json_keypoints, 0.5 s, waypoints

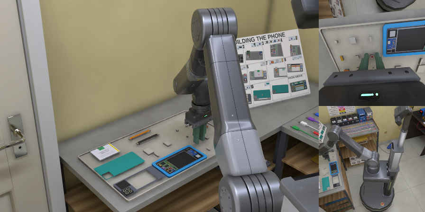R 607 -121 30, 0 0 -100, -37 93 0, 19. Base. Camera -556 429 866, 83 -28 -48, -32 -95 1
{"arm": {"points": [607.5, -120.9, 150.0, 614.5, -139.0, 30.0, 599.9, -102.6, 30.1]}, "base": [0.0, 0.0, 0.000]}

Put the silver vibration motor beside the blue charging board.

{"arm": {"points": [607.9, -120.4, 145.3, 613.0, -133.5, 25.3, 602.4, -107.2, 25.3]}, "base": [-0.1, 0.0, 0.000]}
